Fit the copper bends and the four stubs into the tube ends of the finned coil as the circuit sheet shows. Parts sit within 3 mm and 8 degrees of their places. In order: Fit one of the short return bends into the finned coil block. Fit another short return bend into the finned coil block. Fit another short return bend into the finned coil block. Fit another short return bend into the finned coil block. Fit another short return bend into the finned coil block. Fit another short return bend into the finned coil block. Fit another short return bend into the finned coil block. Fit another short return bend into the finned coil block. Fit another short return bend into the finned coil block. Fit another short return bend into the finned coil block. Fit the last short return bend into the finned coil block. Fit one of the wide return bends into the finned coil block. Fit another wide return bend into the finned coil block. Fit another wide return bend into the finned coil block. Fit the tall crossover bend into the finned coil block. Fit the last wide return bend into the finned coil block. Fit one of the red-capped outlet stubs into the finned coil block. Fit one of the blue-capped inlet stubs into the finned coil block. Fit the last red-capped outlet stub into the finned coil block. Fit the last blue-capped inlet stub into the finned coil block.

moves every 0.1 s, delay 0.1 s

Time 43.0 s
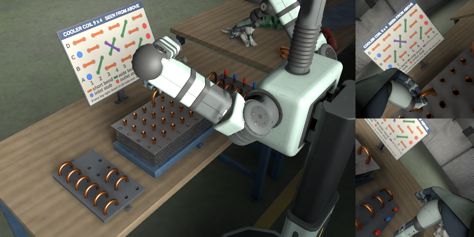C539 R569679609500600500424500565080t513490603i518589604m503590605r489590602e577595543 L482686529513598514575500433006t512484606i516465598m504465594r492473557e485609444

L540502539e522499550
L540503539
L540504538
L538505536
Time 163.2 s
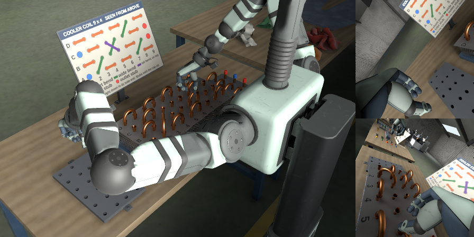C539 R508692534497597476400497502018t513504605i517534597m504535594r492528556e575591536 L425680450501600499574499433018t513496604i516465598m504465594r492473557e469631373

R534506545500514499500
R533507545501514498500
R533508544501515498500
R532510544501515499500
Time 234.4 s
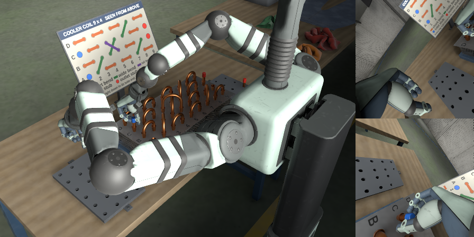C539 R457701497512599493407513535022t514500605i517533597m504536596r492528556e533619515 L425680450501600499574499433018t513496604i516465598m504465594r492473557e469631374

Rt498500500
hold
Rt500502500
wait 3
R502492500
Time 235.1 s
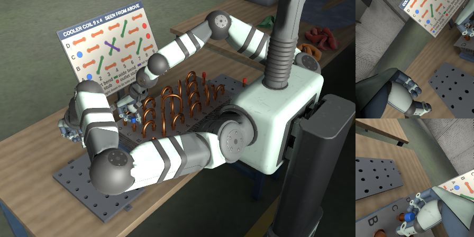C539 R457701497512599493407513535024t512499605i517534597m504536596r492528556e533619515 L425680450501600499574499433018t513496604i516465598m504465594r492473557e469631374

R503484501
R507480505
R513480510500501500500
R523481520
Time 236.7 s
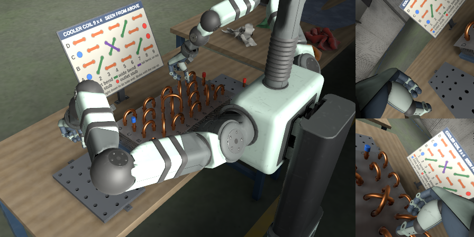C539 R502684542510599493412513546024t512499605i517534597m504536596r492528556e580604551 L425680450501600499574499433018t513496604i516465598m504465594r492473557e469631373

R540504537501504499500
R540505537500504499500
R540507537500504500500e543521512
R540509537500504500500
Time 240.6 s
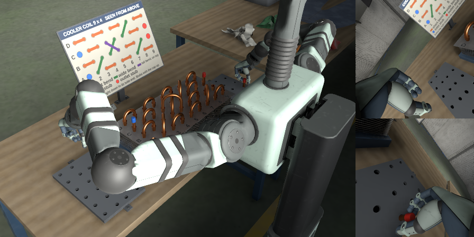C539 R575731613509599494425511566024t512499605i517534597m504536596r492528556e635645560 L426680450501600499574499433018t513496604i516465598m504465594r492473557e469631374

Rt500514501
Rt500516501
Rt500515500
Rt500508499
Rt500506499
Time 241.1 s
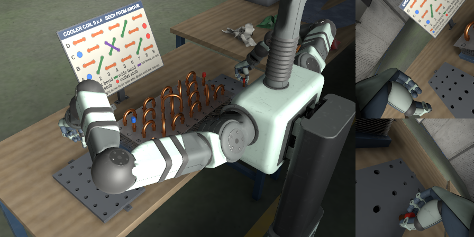C539 R575731613508599494425511566011t513512606i518534597m504536596r492528556e635645560 L426680450501600499574499433018t513496604i516465598m504465594r492473557e469631374

Rt499508499m500499500
Rt499509499
Rt499510499m500498499
Rt499510499
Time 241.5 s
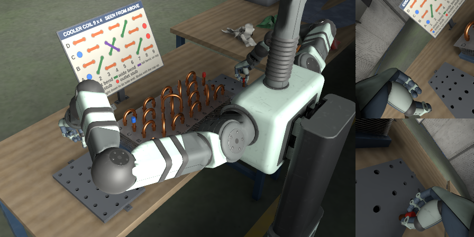C539 R575731613509599494425511566009t512514605i518535598m504538597r492528556e635645560 L426680450501600499574499433018t513496604i516465598m504465594r492473557e469631374

Rt498509499i499499499m500497499
Ri499498498
hold
R501498499
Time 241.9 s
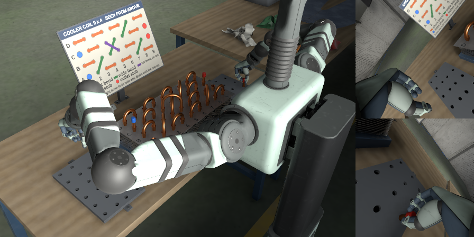C539 R575731613509599494425511566009t511515605i517535597m504538598r492528556e635645560 L426680450501600499574499433018t513496604i516465598m504465594r492473557e469631374

R501494499
R500489498
R498481497
R495475494500499500500
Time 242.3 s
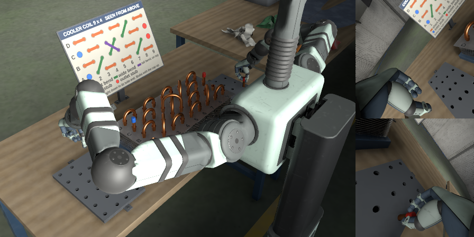C539 R575729613509599494425511566009t511515605i517535597m504538598r492528556e636646559 L426680451501600499574499433018t513496604i516465598m504465594r492473557e469631374

R488470485500496500500
R481467476500493499500
R475467470499491499500
R472468467499489500500
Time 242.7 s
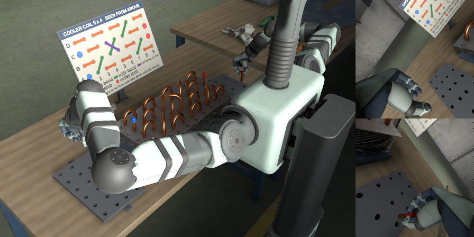C539 R570717608509599494422511562009t511515605i517535597m504538598r492528556e639646557 L426680451501600499574499433018t513496604i516465598m504465594r492473557e469631374

R471470466499488500500e491484504
R471472466499487500500
R471474465499487500500
R470475465500487500500
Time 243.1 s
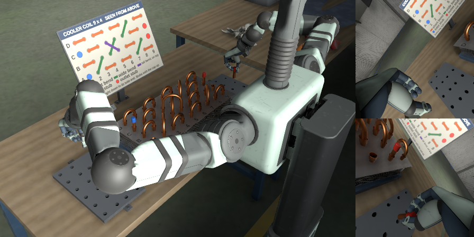C539 R558705594511599495413512547009t511515605i517535597m504538598r492528556e636640559 L426680450501600499574499433018t513496604i516465598m504465594r492473557e469631374

R469477464500487500500
R469479463499488499500
R469481463499489500500
R470485464499490500500
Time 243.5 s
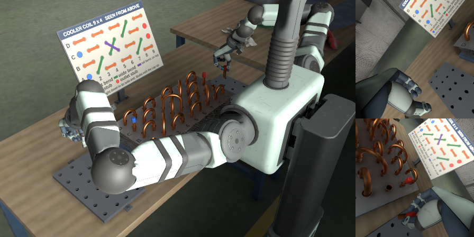C539 R545695578512599497406513530009t511515605i517535597m504538598r492528556e627628560 L426680450501600499574499433018t513496604i516465598m504465594r492473557e469631374

R475491470500493500500
R481498477500496500500
R490504487
R498508495
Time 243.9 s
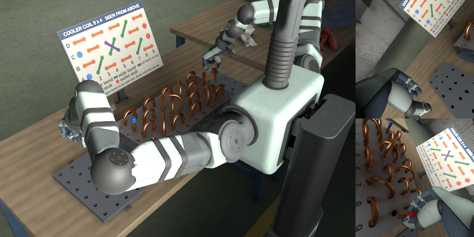C539 R533692565513599498403513520009t511515605i517535597m504538598r492528556e617619560 L425680450501600499574499433018t513496604i516465598m504465594r492473557e469631374

R501506499
hold
hold
hold
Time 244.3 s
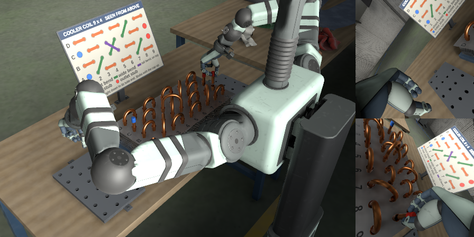C539 R533694564513599497403513520009t511515605i517535597m504538598r492528556e616619561 L426680450501600499574499433018t513496604i516465598m504465594r492473557e469631373

R502503499503500502500
R503506498505500503500
R503506499504501502500
R502505499
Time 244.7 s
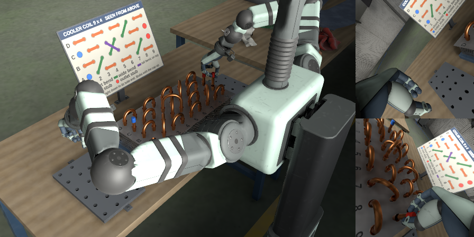C539 R533696564511599501403510520009t511515605i517535597m504538598r492528556e617621561 L425680450501600499574499433018t513496604i516465598m504465594r492473557e469631373

R501506499e499506503
R501507499
R501507500
R501506500
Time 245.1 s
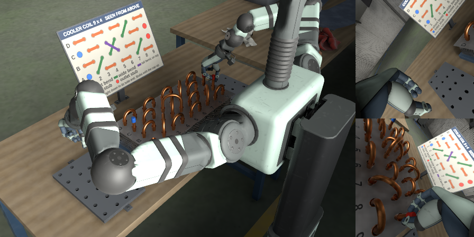C539 R533698564510599502403510521009t511515605i517535597m504538598r492528556e617623562 L425680450501600499574499433018t513496604i516465598m504465594r492473557e469631374

R501504500500500498500
R500502500499500496500
hold
hold
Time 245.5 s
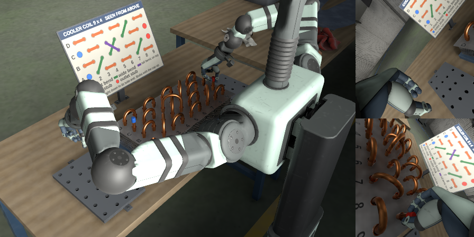C539 R533700564513599502403512521008t511515605i517535597m504538598r492528556e614622562 L426680450501600499574499433018t513496604i516465598m504465594r492473557e469631374

R501499499
hold
Rt500492500i500500501
Rt504486500i500499501m500496497
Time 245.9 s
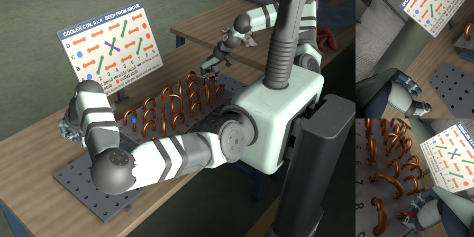C539 R533700564514599501403513521008t511515605i517535597m504538598r492528556e614622562 L425680450501600499574499433018t513496604i516465598m504465594r492473557e469631374

Rt505487499i500499500m500495496
Rt504489499i500499500m500498497
Rt499492499i500501500m500500499
Rt497496499i500501500m500501499
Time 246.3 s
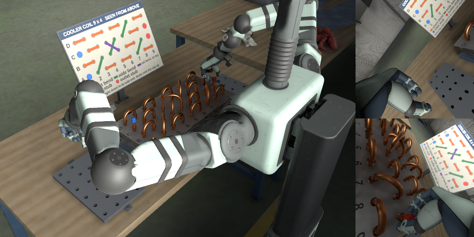C539 R533700564514599501403513521019t515502605i517534597m504534594r492528556e614622562 L425680450501600499574499433018t513496604i516465598m504465594r492473557e469631374

Rt497499500m500501500
Rt499501500
Rt500502500
Rt500501500
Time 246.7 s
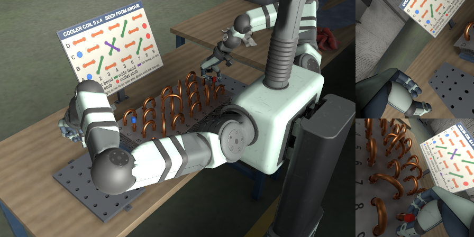C539 R533700564514599501403513521024t512498604i517535597m504534594r492528556e614622562 L425680450501600499574499433018t513496604i516465598m504465594r492473557e469631373

hold
Rt500501500
Rt501500500
Rt500499500
Rt500499500
R501500500
hold
R502500500
hold
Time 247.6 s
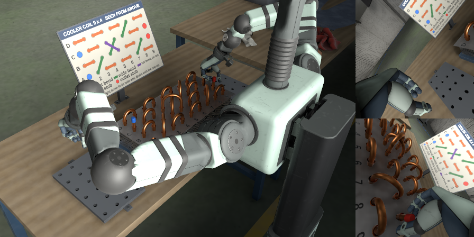C539 R533700564514599501403513521023t512499604i517535597m504534594r492528556e614622562 L425680450501600499574499433018t513496604i516465598m504465594r492473557e469631374

hold
hold
R501492500
R501484500
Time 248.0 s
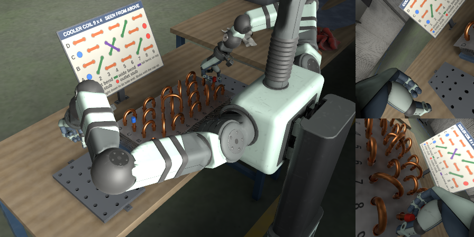C539 R533700564514599501403513521023t512499604i517535597m504534594r492528556e614622562 L425680450501600499574499433018t513496604i516465598m504465594r492473557e469631374

R505483503
R512488507
R523497516500503500500
R533506525500507500500
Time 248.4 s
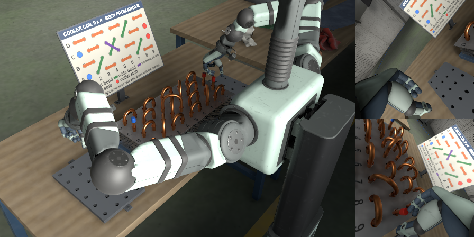C539 R536694566514599502403513521023t512499604i517535597m504534594r492528556e618621561 L425680450501600499574499433018t513496604i516465598m504465594r492473557e469632373

R540513530499510501500
R542517531499512501500
R541520530500513501500
R540522530500513500500
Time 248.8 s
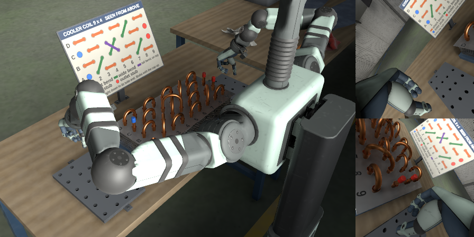C539 R552700580512599498408512536023t512499604i517535597m504534594r492528556e632633559 L426680450501600499574499433018t513496604i516465598m504465594r492473557e469632373

R540523529499514500500
R540524529499514501500e519542488
R540525529500513501500e516535485
R541526528500513500500e514526485
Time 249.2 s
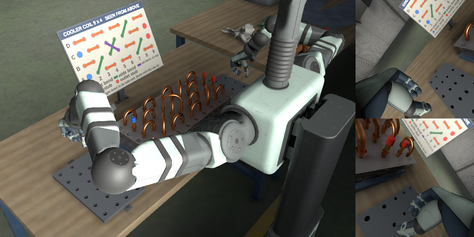C539 R569710593510599494416512554023t512499604i517535597m504534594r492528556e643654554 L425680450501600499574499433018t513496604i516465598m504465594r492473557e469631374

R536526526500511500500e508521489
R532526523500509500500e506515491
R521522516e503508495
R511517508501502500500e502501498
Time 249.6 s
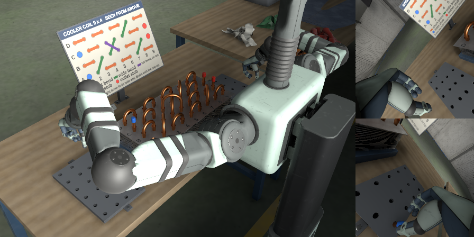C539 R584722603508599492425511565023t512499604i517535597m504534594r492528556e647663549 L426680450501600499574499433018t513496604i516465598m504465594r492473557e469631374

R504509502
hold
hold
hold
hold
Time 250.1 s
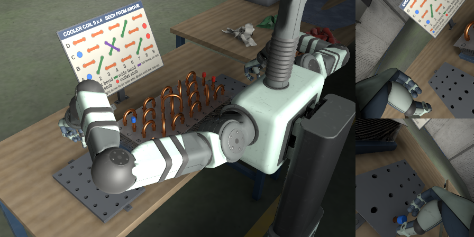C539 R585725605509599493426511566023t512499604i517535597m504534594r492528556e648664548 L426680450501600499574499433018t513496604i516465598m504465594r492473557e469631374

hold
R500499499
R499499498
hold
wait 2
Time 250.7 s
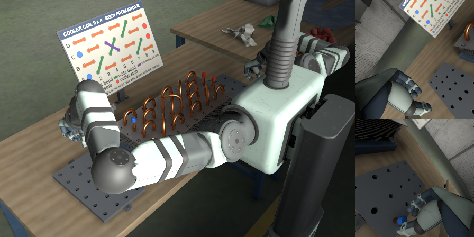C539 R585725605509599493426511566023t512499604i517535597m504534594r492528556e648664548 L426680450501600499574499433018t513496604i516465598m504465594r492473557e469631374

R502504500
R503509500500501499500
R503511499
R502511498500500500500
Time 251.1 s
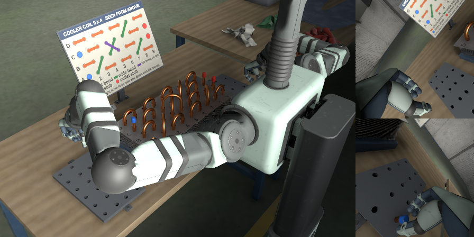C539 R585728605509599493426512566023t512499604i517535597m504534594r492528556e648664548 L426680450501600499574499433018t513496604i516465598m504465594r492473557e469631374

R503509497
R503505497
R502502498
hold
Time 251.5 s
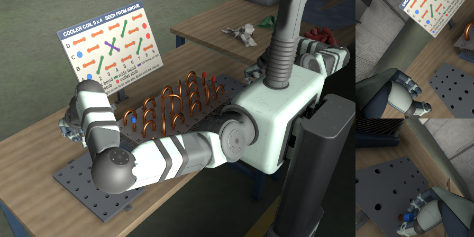C539 R586731604509599493426512566023t512499604i517535597m504534594r492528556e648665548 L426680450501600499574499433018t513496604i516465598m504465594r492473557e469631374

hold
hold
Rt500516500
hold
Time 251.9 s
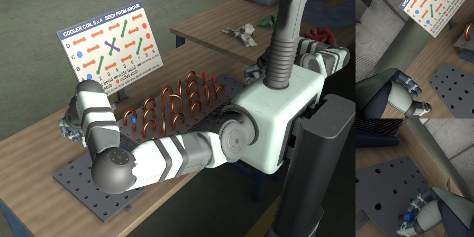C539 R586731604509599493426512566023t512499604i517535597m504534594r492528556e648665547 L426680450501600499574499433018t513496604i516465598m504465594r492473557e469631374

Rt500514500
Rt500508500
Rt499508500
Rt498507500m500499499
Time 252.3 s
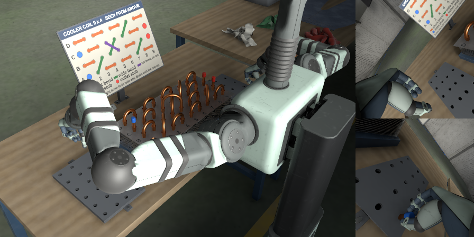C539 R586731604509599493426512566011t513512605i517535597m504535595r492528556e648665547 L426680450501600499574499433018t513496604i516465598m504465594r492473557e469631374

Rt497507500i500499500m500498498
Rm500497497
Ri500498499m500496497
Rt499507500i500497499
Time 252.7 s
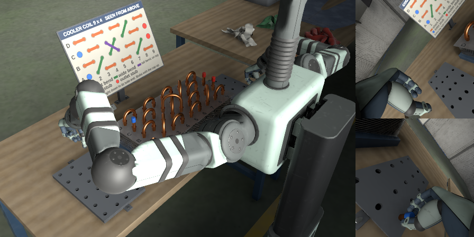C539 R586731604509599493426512566010t511512605i517535598m504536594r492528556e648665547 L426680450501600499574499433018t513496604i516465598m504465594r492473557e469631374

hold
hold
R501494499
R500487499
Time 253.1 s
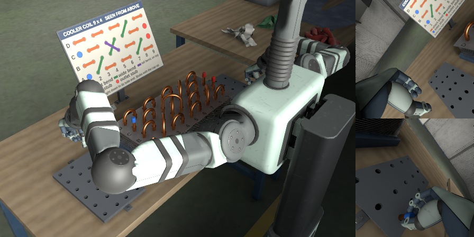C539 R586731604509599493426512566010t510512606i518533598m504536594r492528556e648665548 L426680450501600499574499433018t513496604i516465598m504465594r492473557e469631374

R499476497
R496467495
R490460487500499500500
R483456480500498500500
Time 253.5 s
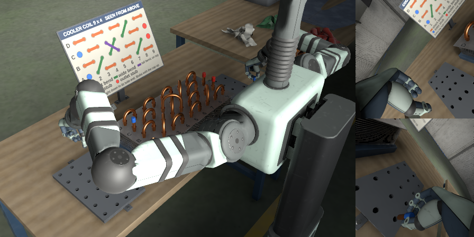C539 R585720603509599493426511566010t510512606i518533598m504536595r492528556e649664547 L426680451501600499574499433018t513496604i516465598m504465594r492473557e469631374

R477456473500497500500
R473459469499497500500
R471464466499497499500
R469467465499497499500
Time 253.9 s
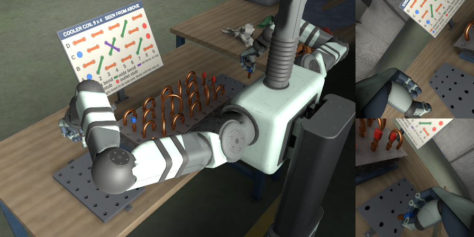C539 R574703591509599493423511563010t510512606i518533598m504536595r492528556e647659551 L426680450501600499574499433018t513496604i516465598m504465594r492473557e469631374

R468470464500497500500
R467472463499497501500
R466475461499496500500
R466477461499496500500
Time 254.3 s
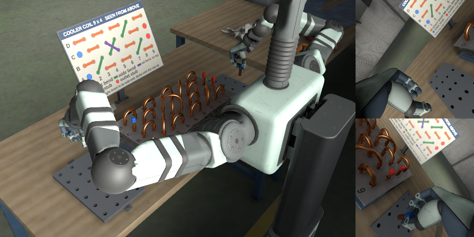C539 R560690576510599493421512560010t510512606i518533598m504536595r492528556e640645556 L426680450501600499574499433018t513496604i516465598m504465594r492473557e469631374

R465480460499497500500
R464481460499497500500
R464484459500496500500
R464486459500496501500
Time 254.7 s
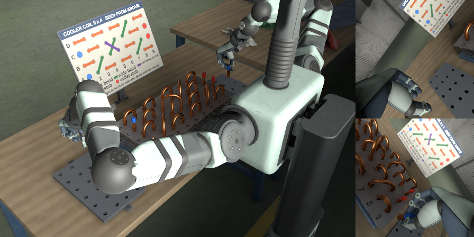C539 R545682559511599493418513555010t510512606i518533598m504536595r492528556e626625560 L425680450501600499574499433018t513496604i516465598m504465594r492473557e469631374

R464488459499496501500
R463490458499496500500
R463493458499496500500e447472488
R463495458499496501500e447478486
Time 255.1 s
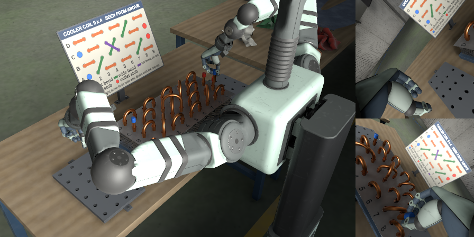C539 R529678541512599494414513550010t510512606i518533598m504536595r492528556e607608556 L425680450501600499574499433018t513496604i516465598m504465594r492473557e469631374

R463496459500497501500e448481482
R463498459500497501500e448484478
R463500458499496500500e449489476
R463502459499496500500e450494474
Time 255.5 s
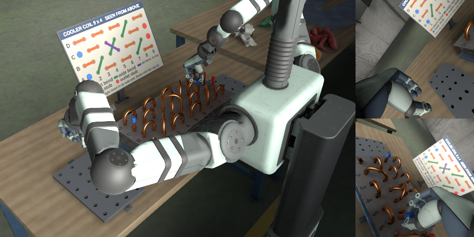C539 R513677523512599494412513545010t510512606i518533598m504536595r492528556e584599548 L425680450501600499574499433018t513496604i516465598m504465594r492473557e469631374

R463504459500497501500e452498472
R464506459500497501500
R464508459500497501500
R464511460500497500500
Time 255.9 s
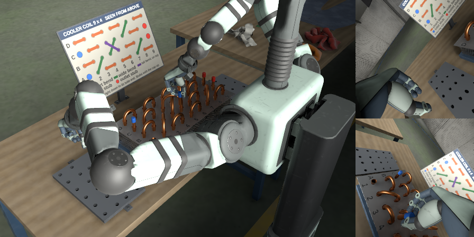C539 R496680505512599494410514541010t510512606i518533598m504536595r492528556e564597536 L425680450501600499574499433018t513496604i516465598m504465594r492473557e469631374

R464514460500497500500
R466517461500497501500
R471520467e466522473
R477521473499498501500e471525480
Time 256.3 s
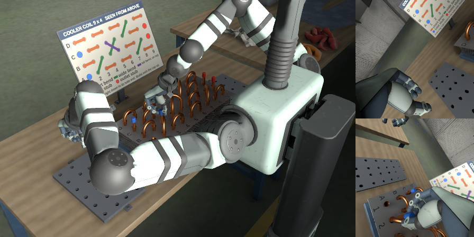C539 R481687487513599495408514537010t510512606i518533598m504536595r492528556e547602520 L425680450501600499574499433018t513496604i516465598m504465594r492473557e469631374

R487520484e481520488
R496516494e489513493
R501509500e494507498
hold
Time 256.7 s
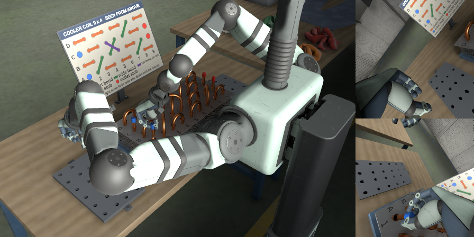C539 R476694481513599494408514536010t510512606i518533598m504536595r492528556e538609514 L425680450501600499574499433018t513496604i516465598m504465594r492473557e469631374

hold
hold
R501499500
hold
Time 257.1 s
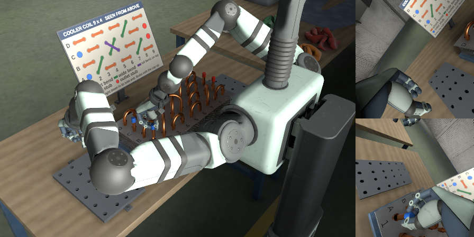C539 R476695481513599494408514536010t510512606i518533598m504536595r492528556e538610514 L425680450501600499574499433018t513496604i516465598m504465594r492473557e469631374

hold
R503499501
hold
hold
hold
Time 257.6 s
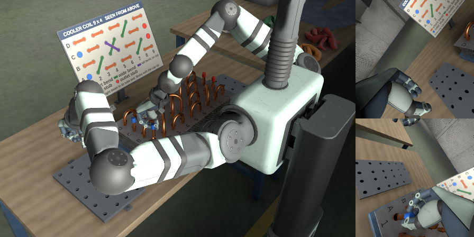C539 R476695482512599494408514536010t510512606i518533598m504536595r492528556e538610515 L425680450501600499574499433018t513496604i516465598m504465594r492473557e469631374

R501502499499500500500
R502505499498501500500
R502506499
R502505500
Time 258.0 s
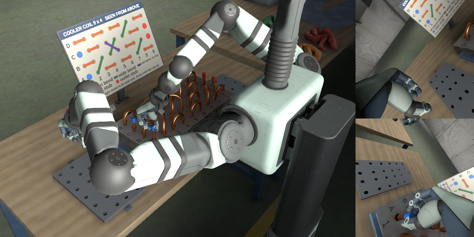C539 R476696481513599492408515536010t510512606i518533598m504536595r492528556e538610515 L425680450501600499574499433018t513496604i516465598m504465594r492473557e469631374

R502506500
R502507500
R502507500
R501506500
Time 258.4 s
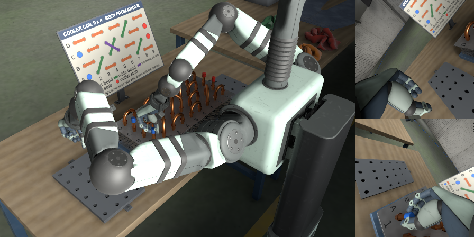C539 R476699481513599492408515536010t510512606i518533598m504536594r492528556e537612515 L425680450501600499574499433018t513496604i516465598m504465594r492473557e469631374

R501504501499500498500
R500501501498500497500
hold
R501499500500500499500
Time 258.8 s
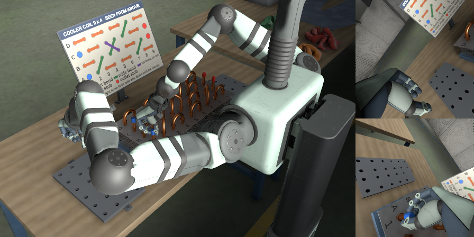C539 R476701481515598490408518536010t510512606i518533598m504536594r492528556e536613515 L425680450501600499574499433018t513496604i516465598m504465594r492473557e469631374

hold
hold
Rt500495498i501502500m500499499
Rt502492499m500498499
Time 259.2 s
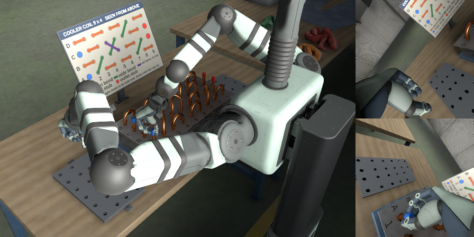C539 R476701481516598491409518536010t510512606i518533598m504536594r492528556e536614515 L425680450501600499574499433018t513496604i516465598m504465594r492473557e469631374

Rt506487499i501503501
Rt505491499i500501500
Rt501493499i499499499m500501500
Rt498495499i499499499
